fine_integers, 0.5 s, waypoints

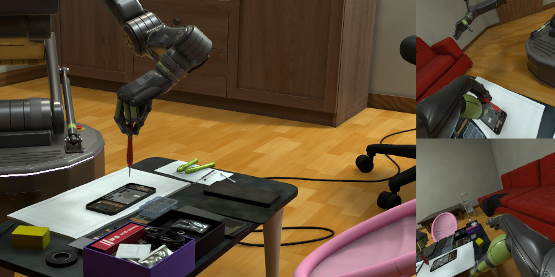R 580 -169 519, 6 86 -50, 97 6 22, 96, tips 15 -12 123, 21 106 124, 4 106 125, -13 107 122, -28 104 102. L 524 266 412, -15 -10 -98, -16 98 -7, 0, tips 14 -40 124, 23 -56 126, 6 -53 125, -10 -43 56, -22 -42 51. Camera 1878 70 796, -93 25 -28, 26 97 2
57964,-16890,51890,-14695,-17808,-10839,9600,1494,-1201,12307,2112,10564,12424,395,10632,12533,-1255,10667,12163,-2815,10435,10223,52397,26578,41175,2311,-29722,1296,6,1413,-3957,12441,2343,-5614,12565,559,-5312,12502,-986,-4266,5561,-2198,-4174,5098

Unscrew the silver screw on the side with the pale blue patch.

57960,-16891,51889,-14693,-17816,-10847,9600,1492,-1200,12307,2112,10562,12425,393,10631,12533,-1256,10666,12164,-2816,10434,10224,52062,26403,39819,1877,-29958,751,0,1661,-4967,12127,2159,-4766,12261,569,-5199,12477,-994,-4283,5526,-2162,-4180,5114
